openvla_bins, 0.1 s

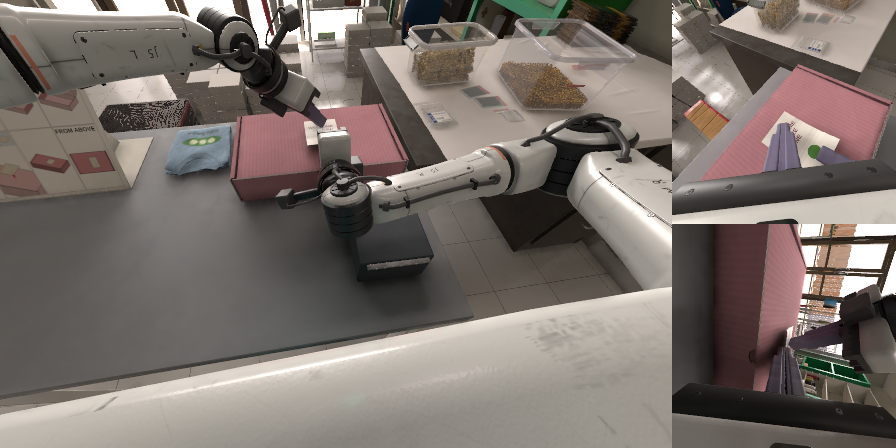R -22 -175 518, -15 -60 78, -5 -79 -62, 0. L -38 -240 558, 41 2 91, 77 53 -36, 0. Base. Head -10 56. Camera 1218, 0 -56 -83

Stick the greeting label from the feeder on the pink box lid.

128 128 128 128 128 128 0 128 128 129 128 128 128 8 128 128 128 128 128
